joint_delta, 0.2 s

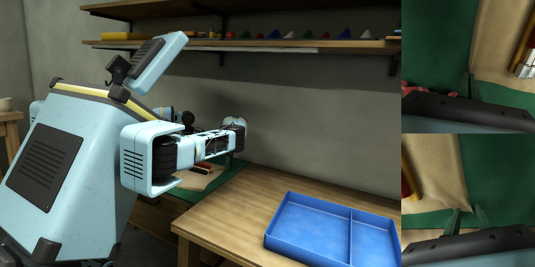R joints 121 15 -95 47 93 -88 -68, 673 -173 16, -5 -2 -100, 98 17 -5, 33. L joints 119 9 -87 56 88 -86 -40, 645 62 21, 0 -7 -100, -100 -6 0, 2. Torso joints 324. Base. Camera -428 -712 513, 81 53 -27, 56 -83 5

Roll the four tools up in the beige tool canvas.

R498500500500499502500500 L500500500500500500500499 B500500500
